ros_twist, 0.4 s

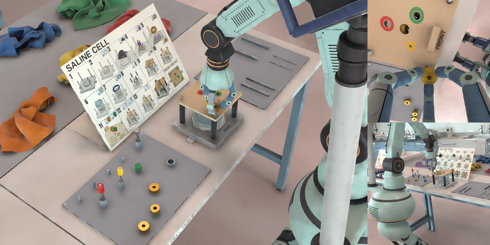R 362 -7 153, 0 0 -100, -97 23 0, 24, tips 0 -19 146, 18 11 146, -17 10 147. Base. Camera -181 870 1100, 43 -57 -70, -80 -60 -1

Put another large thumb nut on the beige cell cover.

twist: {linear: {x: 0.001, y: -0.002, z: -0.008}, angular: {x: -0.02, y: -0.01, z: 0.00}}
gripper: {position: 0.010}
thumb: {thumb_x: 0.000, thumb_y: 0.000, thumb_z: 0.000}
index: {index_x: 0.000, index_y: 0.000, index_z: 0.000}
middle: {middle_x: 0.000, middle_y: 0.000, middle_z: 0.000}
cmd_vel: {linear: {x: 0.000, y: 0.000}, angular: {z: 0.000}}
